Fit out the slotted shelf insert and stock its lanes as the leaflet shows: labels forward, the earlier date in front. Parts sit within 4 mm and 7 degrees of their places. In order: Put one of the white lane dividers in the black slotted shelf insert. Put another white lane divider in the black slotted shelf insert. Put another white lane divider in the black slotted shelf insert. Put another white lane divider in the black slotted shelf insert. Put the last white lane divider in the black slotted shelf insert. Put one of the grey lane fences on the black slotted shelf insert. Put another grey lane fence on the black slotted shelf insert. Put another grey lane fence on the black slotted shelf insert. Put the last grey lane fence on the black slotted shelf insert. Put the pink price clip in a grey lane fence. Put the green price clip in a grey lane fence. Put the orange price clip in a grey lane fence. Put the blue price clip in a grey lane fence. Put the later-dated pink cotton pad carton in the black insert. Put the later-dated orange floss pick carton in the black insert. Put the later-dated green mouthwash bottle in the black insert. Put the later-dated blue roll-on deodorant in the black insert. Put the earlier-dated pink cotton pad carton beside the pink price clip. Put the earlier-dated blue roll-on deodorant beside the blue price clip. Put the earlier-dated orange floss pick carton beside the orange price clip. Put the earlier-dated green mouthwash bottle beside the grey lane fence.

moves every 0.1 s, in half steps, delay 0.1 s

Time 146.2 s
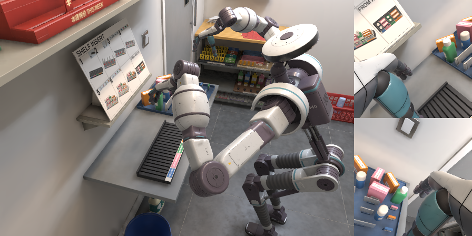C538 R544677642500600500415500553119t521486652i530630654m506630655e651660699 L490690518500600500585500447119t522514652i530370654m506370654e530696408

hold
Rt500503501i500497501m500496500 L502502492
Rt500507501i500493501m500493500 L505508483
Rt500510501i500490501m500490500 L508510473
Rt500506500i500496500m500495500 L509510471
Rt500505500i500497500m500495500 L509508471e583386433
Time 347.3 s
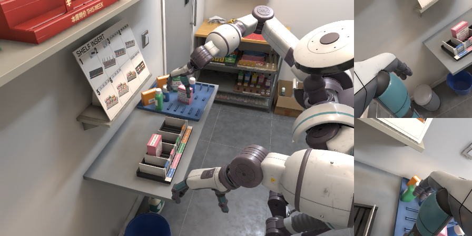C538 R503698563500600500417500556105t521495653i530621655m506621654e616622619 L521682375500600501594500467119t522514652i530370654m506370654e642607307

R478498615498460501500i500501500e567534533
R473500617498460499500m500501500e549530523
R469498616499460502500t500499500i500501500m500501500
R468500618499460502500
R468500620499460502500i500501500m500501500
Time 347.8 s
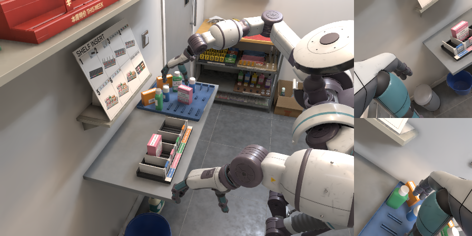C538 R498697591500600500403500523109t521493653i530623655m506623655e631630627 L521681375500600501594500467119t522514652i530370654m506370654e642607307

R468500620499460502500m500501500e496528505
R466500619499460502500t500499500i500501500m500502500
R466498619499460502500
R466502619500458500500t500499500i500501500
R464500621500458500500e425536479
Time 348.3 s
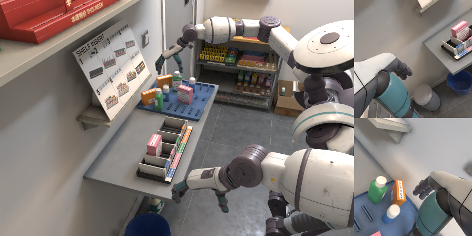C538 R489697621500600499401500489112t521492653i530624655m506624655e628639628 L521681375500600500594500467119t522514652i530370654m506370654e642606307

R466514611502462501500t500499500i500501500m500501500e414532474
R469532595501468502500
R479554569502478501500
R488568540502486501500
R495570517
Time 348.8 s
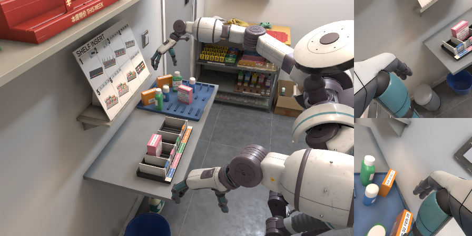C538 R481703646499600498409499459115t521490653i530626655m506625655e608649621 L521682375500600500594500467119t522514652i530370654m506370654e642606307

R498562506
R500542500
hold
hold
R500500500
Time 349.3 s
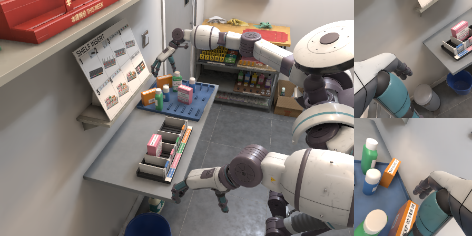C538 R481716648499600499410499457115t521490653i530626655m506625655e606657620 L521681375500600500594500467119t522514652i530370654m506370654e642606307

hold
R500504500t501501500i500499500m500499500
R501518498e498502501
R501534498t500503500i500498500e496508501
R500542500t500504501
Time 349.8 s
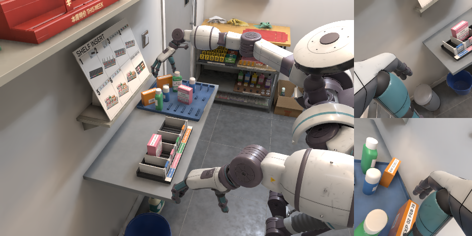C538 R481717648499600499410499457113t521491653i530625655m506625655e606657620 L521682375500600500594500467119t522514652i530370654m506370654e642606307

R500538500t500508502i500496501m500498500
R500528500t500504500i500498500m500497500
R500520500t500503500i500496500m500495500
R500512500t500496499i500502499m500495500
Ri500502500m500495500
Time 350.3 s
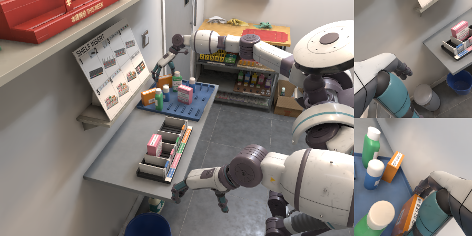C538 R481725648499600499410499457103t522498654i530621655m506621654e605660620 L521681375500600500594500467119t522514652i530370654m506370654e642606307

R500500500t500503500i500498500m500499500
Rt500512501i500492501m500499500
Rt500518501i500488501m500497500
Rt500516501i500490501m500494500
Rt500516501i500488501m500491500
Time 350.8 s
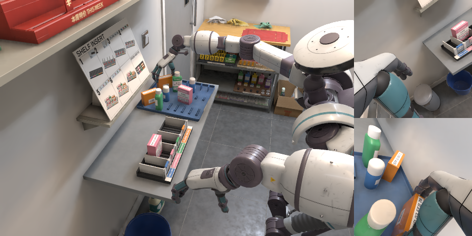C538 R481726648499600499410499457099t521500654i530619655m506619654e605661620 L521681375500600500594500467119t522514652i530370654m506370654e642606307

R500486500
R500462500
R500432500t500516501
R502412499e501458502
R500402500e499448498
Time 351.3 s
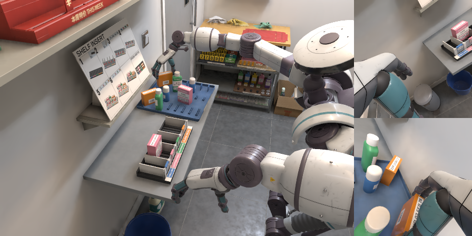C538 R481717648499600499410499457097t522500653i530617655m506618654e606658620 L521682375500600500594500467119t522514652i530370654m506370654e642606307

R500400500
R500400500
R503404497
R507404483500508500500e520450504 Le500502500
R513414462500518500500e551448518
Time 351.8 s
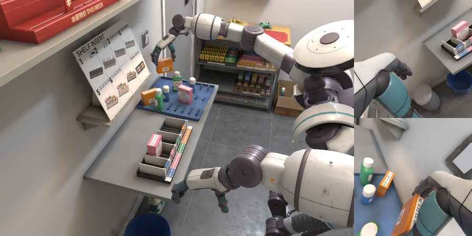C538 R481692648499600499409499458097t521500653i530617655m506618654e606647619 L521682375500600500594500467119t522514652i530370654m506370654e642606307

R525438439501528498500e577452528
R532470422500536500500e593464532
R536498415498540499500e592468528
R537512413498540499500
R535516412498540499500
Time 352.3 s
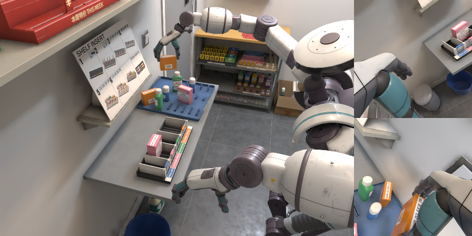C538 R488683631500600500401500484097t521500653i530617655m506618654e624636625 L521682375500600501594500467119t522514652i530370654m506370654e642607307

R534514410499540502500
R535512410498540499500
R537512413498540499500e527472500
R536514415498542499500e518488501
R536514415498542499500e506502502
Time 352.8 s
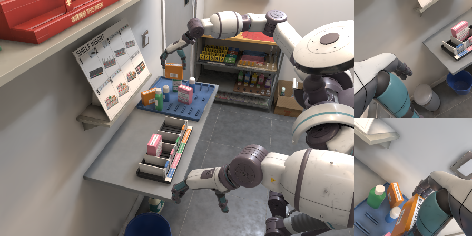C538 R497686609499600500402499519097t521500653i530617655m506618654e636630628 L521681375500600500594500467119t522514652i530370654m506370654e642607307

R538516415499542498500
R538512415501540498500
R539510414501540498500
R539512414501540498500e465472483
R539514414499542498500
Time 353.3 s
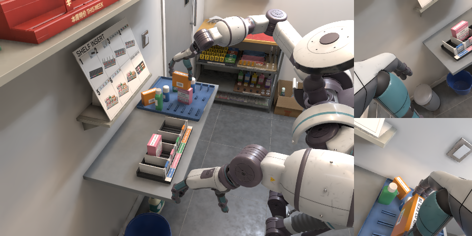C538 R508690588499600499415499553097t521500653i530617655m506618654e635628627 L521681375500600500594500467119t522514652i530370654m506370654e642607307

R539514414499542498500
R540514416501540498500
R538514417501540496500e435468468
R531514418501540496500e426464461
R520512420499542496500e416468454
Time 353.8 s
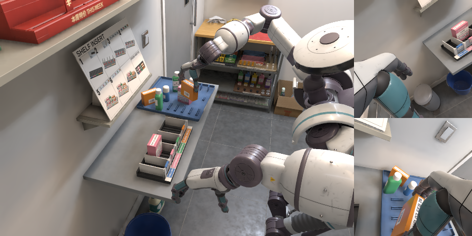C538 R518693567498600499439499579097t521500653i530617655m506618654e624622622 L521681375500600500594500467119t522514652i530370654m506370654e642606307

R506514425499542496500e407474447
R492514429499542496500
R479514433501540496500e398474429
R465514437501540496500e398474421
R449512441501542498500e399486419
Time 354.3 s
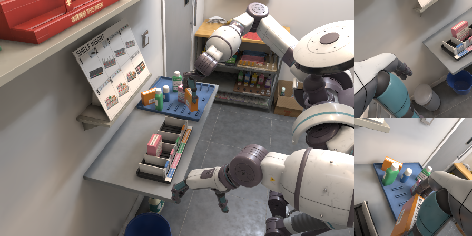C538 R518697549499600499470500595097t521500653i530617655m506618654e603616609 L521681375500600500594500467119t522514652i530370654m506370654e642606307

R436514443499542498500e401502420
R426514446500540500500e405510419
R423514450500540500500e410510412
R423514450500540500500e416500404
R421514449500540500500e423484389
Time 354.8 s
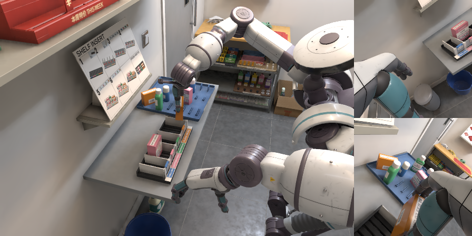C538 R501700535499600499507501600097t521500653i530617655m506618654e579615588 L521682375500600500594500467119t522514652i530370654m506370654e642606307

R432516454502534501500e436490401
R454528467502524501500
R476528484501512502500
R490518497499504502500
hold
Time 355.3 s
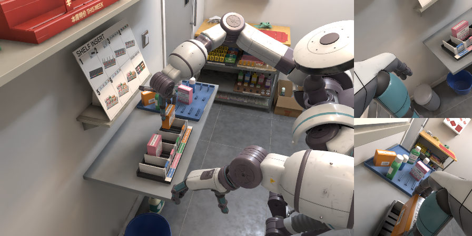C538 R488706527499600500528500596097t521500653i530617655m506618654e565616568 L521682375500600500594500467119t522514652i530370654m506370654e642606307

hold
hold
hold
hold
R499522502501500498500
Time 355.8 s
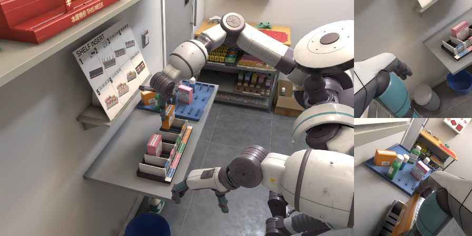C538 R488706527499600500528501596097t521500653i530617655m506618654e565617568 L521682375500600500594500467119t522514652i530370654m506370654e642606307

R501546502
R499566502e485532495
R498566501
R500552500
R502536499t501512501i499492501m500495500
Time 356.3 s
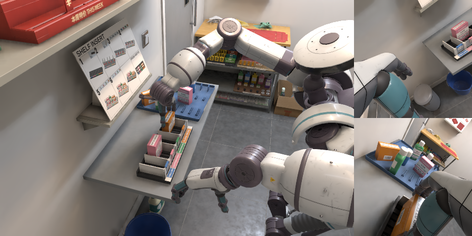C538 R488719527500600500528500596097t521500653i530617655m506618654e562622568 L521682375500600500594500467119t522514652i530370654m506370654e642607307

R500518500t500504500i500497500m500498500
R500510500t500499500i500501500m500501500
R500504500501500498500
Ri500501500m500501500
Rt500500501i500501500m500501500
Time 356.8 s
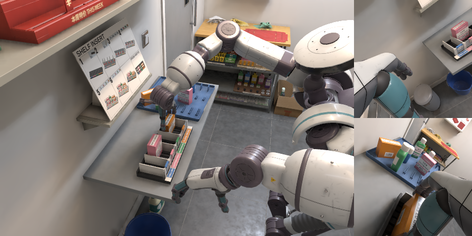C538 R488722527501600500528500596102t522497653i530619654m506619654e561626567 L521681375500600500594500467119t522514652i530370654m506370654e642606307

Rt500498500i500503500m500503500
Rt500494500i500506500m500507500
Rt500494499m500505500
Rt500497500i500502500
R500490500
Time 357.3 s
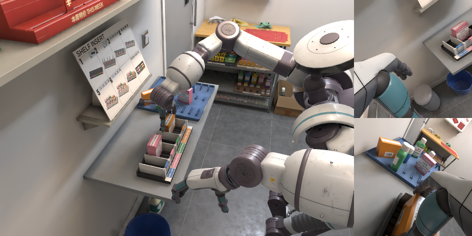C538 R488722527501600500528500596114t521491653i530626654m505625654e561626567 L521681375500600500594500467119t522514652i530370654m506370654e642607307

R500470500
R501450502500498500500i500499500e512468502
R502440507500496500500e519462508
R508450530499488502500t500502500i500498500m500497500e529464528
R518470564499476502500t500504501i500497501m500498500e549470561
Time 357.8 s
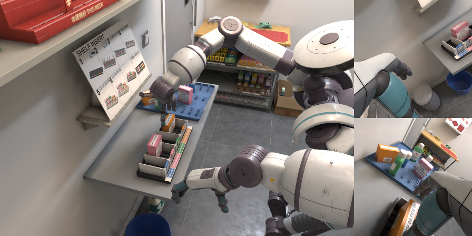C538 R489713528500600500526500596113t521491653i530624654m505625654e563621568 L521681375500600501594500467119t522514652i530370654m506370654e642607307

R525486589498466501500t500500499i500498500e567472583
R529490599498462501500t500502500i500498500m500497500
R530490595497462503500t500503499i500497499m500495500
R529490592499462504500t500502500i500499500m500499500e585486586
R528490588499462504500t500506501i500496501m500498500e589494585
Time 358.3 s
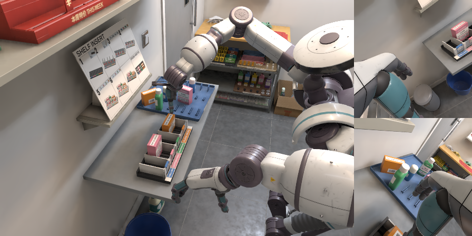C538 R495709550499600499496501600103t522496653i530619654m506620654e578615587 L521681375500600501594500467119t522514652i530370654m506370654e642607307

R528490588498460501500t500502500i500497500m500497500e594524595
R529492590498462501500t500504500i500496500m500495500e600538597
R530492595497462503500i500497499m500495500
R528490594496462505500t500504500i500496500m500495500
R529490592497462503500t500504500
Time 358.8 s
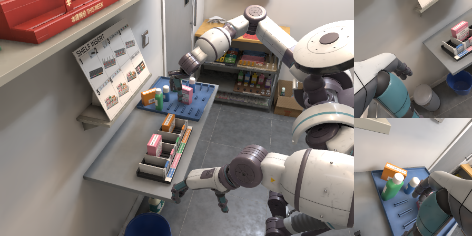C538 R501706573498600497463502593093t522501654i530614655m506615654e602619610 L521682375500600501594500467119t522514652i530370654m506370654e642607307

R529490590499462504500t500504500i500497500e615552570
R529490592499462504500t500499500i500499500m500499500e612562563
R531492597497462503500t500502500i500496500m500496500
R529490597497462503500t500503500i500496500m500495500
R529490597497462503500i500495500m500495500
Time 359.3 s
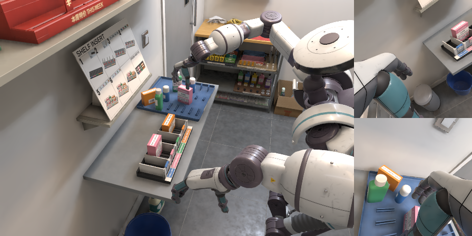C538 R508704596497600494434502575085t522504654i530609655m506610654e629630626 L521681375500600501594500467119t522514652i530370654m506370654e642607307

R530492595497462503500t500503500m500496500e599534526
R529492599497462503500t500503500i500496500m500495500e588528518
R529494599497460503500t500503500e579526514
R528496600495460503500t500504500i500496500m500496500
R528498600495462503500t500504500i500497500
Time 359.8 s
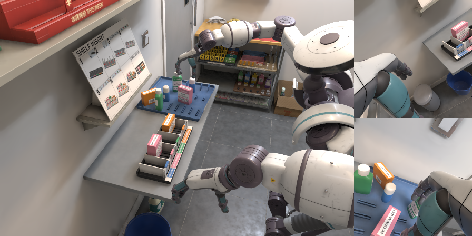C538 R515702620498600492412502548074t522509654i530604655m506603654e652639632 L521681375500600501594500467119t522514652i530370654m506370654e642607307

R526502602495462503500t500504500i500496500m500496500
R526504602498462501500t500504500i500497500
R525506604498462501500t500504500i500496500m500496500e508516502
R523508603496460501500t500504500i500497500e489508501
R523510603496460501500t500504500i500495500m500496500
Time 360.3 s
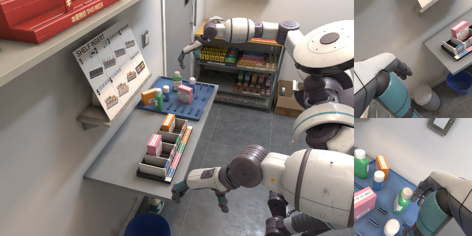C538 R521702646500599488401502517062t522515654i530598655m506598655e660645634 L521681375500600501594500467119t522514652i530370654m506370654e642606307

R523512603498460499500t500504500i500497500
R521512604498462499500t500504500i500496500m500496500
R519512604498462499500t500504500
R516520586498468499500t500504500i500497500m500497500e423512493
R511530560499478498500t500501500m500499500e440510490
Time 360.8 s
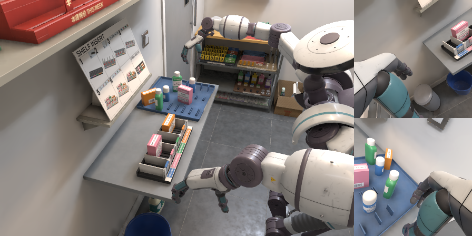C538 R526705672504599486401502483051t522521654i530593655m506593654e649649633 L521681375500600500594500467119t522514652i530370654m506370654e642606307

R505528531501488498500t500506499i500495499m500497499e457508495
R503518511t500502500i501500500m500499500
Ri500501500m500500501
Rm500501500
hold
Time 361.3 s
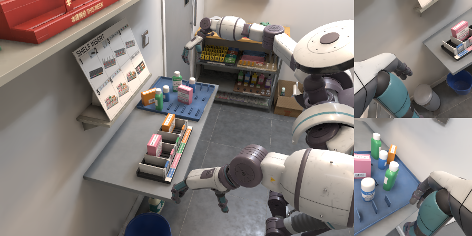C538 R527710678506599486403502475046t522524653i530591654m506591655e640651632 L521682375500600500594500467119t522514652i530370654m506370654e642606307

R499500498
R485494479502506501500
R472486454502514501500t500501499
R459478429502522501500
R451474414504526501500t500501500i500499500m500499500e529476502
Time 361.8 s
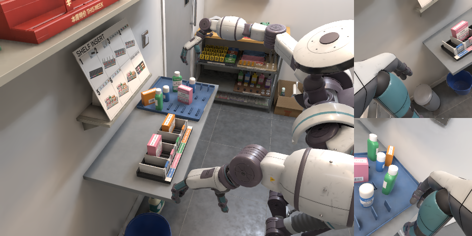C538 R524708672505599487402503482046t522525653i530591654m506591654e643650633 L521681375500600500594500467119t522514652i530370654m506370654e642606307

R444474410504528501500t500504500i500498500e519470499
R442472409504528501500t500500501i500499500e505466497
R439474411504528501500t500502500i500498500e493470496
R439476411504528501500t499499500i501500500e485470493
R441478411504528501500e478466491
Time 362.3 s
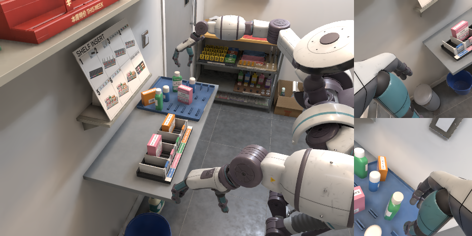C538 R510701650502599489400503506043t522527653i530589654m506590654e646643632 L521681375500600500594500467119t522514652i530370654m506370654e642606307

R442482409504528501500e468462488
R442484407506528502500e460460486
R443488405506528502500i499500500e451462483
R443490405504530499500e445472481
R445496406504530499500t500501500i500499500m500499500e433484480
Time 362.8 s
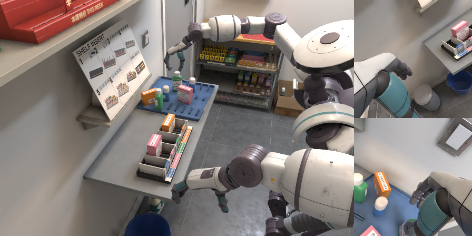C538 R496697626499600493405501530044t521526653i530590654m506590654e637633629 L521681375500600500594500467119t522514652i530370654m506370654e642606307

R445498406504530499500t500503500i500499500m500500501e432480475
R445502404504528499500t501507499i500496499m500499500e422474468
R444500402504528499500t501500500i500501500m500501500e416466460
R446502402504528499500t500499500i500500501m500498500e411468454
R448502403506528500500i500501501e407468447
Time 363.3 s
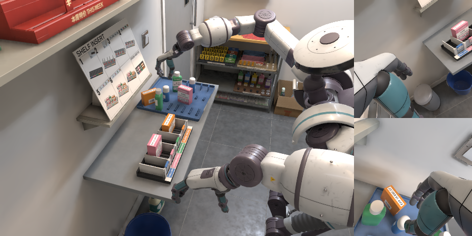C538 R482697602499600496415501553039t522529653i530588654m506590654e619627622 L521681375500600500594500467119t522514652i530370654m506370654e642606307

R453506408506528500500e410476446
R465516431504520499500e430486456
R477526458502512499500
R493524483
hold
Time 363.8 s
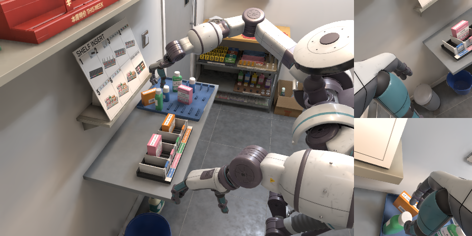C538 R473701585499600500426500567040t522528653i530588655m506588654e601623610 L521682375500600500594500467119t522514652i530370654m506370654e642606307

hold
hold
hold
R498500499
R498504499i500499500
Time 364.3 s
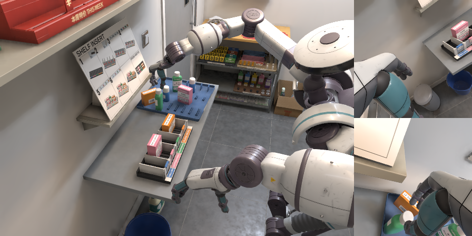C538 R474701585499600500426499567040t522528653i530588655m506588654e600623610 L521682375500600500594500467119t522514652i530370654m506370654e642606307

R500518500m500499500
R500534500t500501500i500497500m500498500
R499542502m500499500
R498538501t500508499i500494499m500498499
R500530500t500502500i500497500m500497500
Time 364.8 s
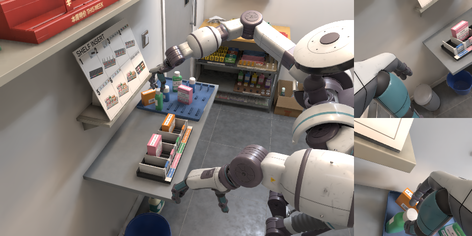C538 R473708585499600500426500567037t522529653i530585655m506587654e599626610 L521682375500600500594500467119t522514652i530370654m506370654e642606307

R501520498t500503500i500495500m500496500e496504499
R500508500t500502500i500496500m500496500e499496498
R500502500t500503500i500494500m500495500
Rt500498500i500499500
Rt500503500i500497499m500499500
